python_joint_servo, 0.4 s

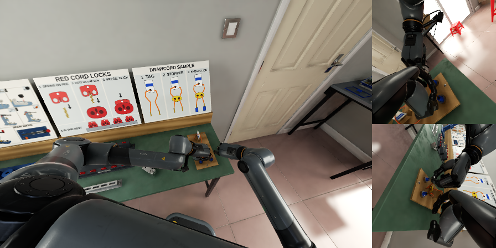R joints -3 27 -28 121 36 -57 -66, 497 -92 856, 57 -1 -82, 3 100 0, 5, tips 17 31 108, 25 62 109, 6 43 75, -13 40 67. L joints 32 53 -73 123 23 -42 24, 431 14 841, 12 -1 -99, -47 88 -7, 0, tips 16 -40 108, 24 -50 108, 6 -45 63, -14 -43 57. Torso joints 703. Base. Head 15 49. Camera 126 19 1455, 64 17 -75, 26 -97 0
right.servo_j([-0.047, 0.466, -0.488, 2.113, 0.628, -0.988, -1.153])
right.gripper.move(0.005)
right.move_thumb(0.017, 0.031, 0.108)
right.move_index(0.025, 0.062, 0.109)
right.move_middle(0.006, 0.043, 0.075)
right.move_ring(-0.013, 0.040, 0.067)
left.servo_j([0.553, 0.929, -1.275, 2.140, 0.409, -0.725, 0.421])
left.gripper.move(0.000)
left.move_thumb(0.016, -0.040, 0.108)
left.move_index(0.024, -0.050, 0.108)
left.move_middle(0.006, -0.045, 0.063)
left.move_ring(-0.014, -0.043, 0.057)
torso.move(0.703)
base.move(0.000, 0.000, 0.000)
head.move(0.260, 0.850)

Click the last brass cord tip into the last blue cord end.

right.servo_j([-0.047, 0.465, -0.489, 2.113, 0.626, -0.988, -1.152])
right.move_middle(0.006, 0.044, 0.075)
left.servo_j([0.555, 0.943, -1.271, 2.154, 0.417, -0.728, 0.420])
left.move_thumb(0.019, -0.052, 0.101)
left.move_index(0.023, -0.039, 0.101)
left.move_ring(-0.014, -0.043, 0.056)
